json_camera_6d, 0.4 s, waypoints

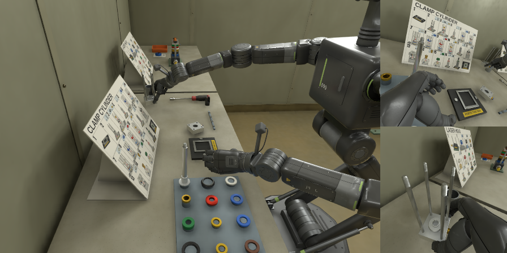R -190 -146 1261, -50 81 32, -32 -51 80, 52, tips 14 10 125, 24 77 125, 6 77 125, -10 41 57, -22 41 52. L 102 94 854, -8 1 100, 100 -3 8, 60, tips 15 -9 125, 21 -84 125, 4 -84 125, -12 -85 122, -27 -87 109. Base. Camera 614, 2 -85 -53
{"right": {"position": [-0.190, -0.146, 1.261], "rotation": [-0.806, -0.298, -0.512, -0.318, -0.511, 0.799], "gripper": 0.052, "thumb": [0.014, 0.010, 0.125], "index": [0.024, 0.077, 0.125], "middle": [0.006, 0.077, 0.125], "ring": [-0.010, 0.041, 0.057], "little": [-0.022, 0.041, 0.052]}, "left": {"position": [0.102, 0.094, 0.854], "rotation": [-0.027, -1.000, 0.005, 0.996, -0.026, 0.082], "gripper": 0.060, "thumb": [0.015, -0.009, 0.125], "index": [0.021, -0.084, 0.125], "middle": [0.004, -0.084, 0.125], "ring": [-0.012, -0.085, 0.122], "little": [-0.027, -0.087, 0.109]}, "base": [0.000, 0.000, 0.000]}

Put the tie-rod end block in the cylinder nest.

{"right": {"position": [-0.188, -0.218, 1.217], "rotation": [-0.806, -0.298, -0.512, -0.319, -0.510, 0.799], "gripper": 0.037, "thumb": [0.019, 0.049, 0.115], "index": [0.022, 0.056, 0.120], "middle": [0.005, 0.059, 0.120], "ring": [-0.010, 0.042, 0.056], "little": [-0.022, 0.042, 0.051]}, "left": {"position": [0.102, 0.094, 0.853], "rotation": [-0.027, -1.000, 0.005, 0.996, -0.027, 0.082], "gripper": 0.060, "thumb": [0.015, -0.010, 0.125], "index": [0.021, -0.084, 0.125], "middle": [0.004, -0.085, 0.125], "ring": [-0.012, -0.086, 0.122], "little": [-0.027, -0.087, 0.109]}, "base": [0.000, 0.000, 0.000]}
